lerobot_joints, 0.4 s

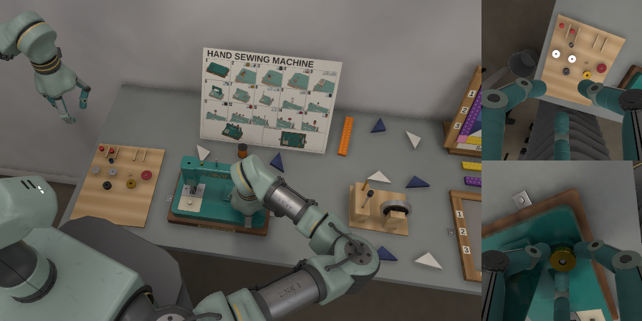R joints 76 41 -85 117 -140 104 78, 456 -157 74, 12 6 -99, -82 57 -7, 31, tips 0 -23 146, 21 12 146, -20 12 146. L joints 122 63 -104 114 -113 120 -12, 411 337 285, 0 0 -100, 93 -37 0, 41, tips 0 29 147, 24 -14 146, -25 -14 146. Torso joints 410. Base. Camera 2 -353 1047, 51 25 -83, 45 -89 1
{"right_j1.pos": 75.6, "right_j2.pos": 40.9, "right_j3.pos": -85.4, "right_j4.pos": 117.3, "right_j5.pos": -140.3, "right_j6.pos": 103.6, "right_j7.pos": 78.0, "right_grip.pos": 22, "right_thumb_x.pos": 0.0, "right_thumb_y.pos": -23.0, "right_thumb_z.pos": 145.6, "right_index_x.pos": 21.3, "right_index_y.pos": 11.7, "right_index_z.pos": 146.0, "right_middle_x.pos": -19.5, "right_middle_y.pos": 11.6, "right_middle_z.pos": 146.0, "left_j1.pos": 121.7, "left_j2.pos": 63.0, "left_j3.pos": -104.3, "left_j4.pos": 114.0, "left_j5.pos": -112.6, "left_j6.pos": 119.7, "left_j7.pos": -12.2, "left_grip.pos": 29, "left_thumb_x.pos": 0.0, "left_thumb_y.pos": 29.2, "left_thumb_z.pos": 146.7, "left_index_x.pos": 24.4, "left_index_y.pos": -14.1, "left_index_z.pos": 146.2, "left_middle_x.pos": -24.5, "left_middle_y.pos": -14.1, "left_middle_z.pos": 146.0, "t1.pos": 410.2, "forward.pos": 0.0, "left.pos": 0.0, "turn_left.pos": 0.0}

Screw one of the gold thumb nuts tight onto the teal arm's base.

{"right_j1.pos": 77.0, "right_j2.pos": 40.7, "right_j3.pos": -86.8, "right_j4.pos": 115.7, "right_j5.pos": -137.0, "right_j6.pos": 101.8, "right_j7.pos": 67.7, "right_grip.pos": 24, "right_thumb_x.pos": 0.0, "right_thumb_y.pos": -24.4, "right_thumb_z.pos": 146.1, "right_index_x.pos": 21.5, "right_index_y.pos": 12.1, "right_index_z.pos": 146.5, "right_middle_x.pos": -22.1, "right_middle_y.pos": 12.4, "right_middle_z.pos": 146.8, "left_j1.pos": 121.7, "left_j2.pos": 63.0, "left_j3.pos": -104.3, "left_j4.pos": 114.0, "left_j5.pos": -112.6, "left_j6.pos": 119.7, "left_j7.pos": -12.2, "left_grip.pos": 29, "left_thumb_x.pos": 0.0, "left_thumb_y.pos": 29.1, "left_thumb_z.pos": 146.4, "left_index_x.pos": 24.7, "left_index_y.pos": -14.2, "left_index_z.pos": 146.3, "left_middle_x.pos": -24.9, "left_middle_y.pos": -14.3, "left_middle_z.pos": 146.1, "t1.pos": 410.2, "forward.pos": -0.1, "left.pos": 0.0, "turn_left.pos": 0.0}
